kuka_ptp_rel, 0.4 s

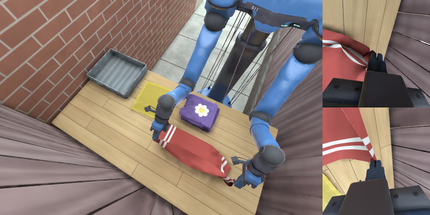R joints 1 37 98 1 -103 -91, 697 -219 209, 53 1 -85, 85 1 53, 2. L joints 0 37 99 0 -104 90, 695 216 210, 53 0 -85, 85 0 53, 2. Torso joints 602. Base. Camera 828 -82 977, -34 -23 -91, -50 86 -3

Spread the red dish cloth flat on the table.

R: PTP_REL {A1 0.07, A2 0.35, A3 -2.65, A4 0.03, A5 2.28, A6 -0.08}
R: GRIP(5.3)
L: PTP_REL {A1 0.03, A2 0.24, A3 -2.51, A4 0.02, A5 2.25, A6 -0.02}
L: GRIP(3.5)
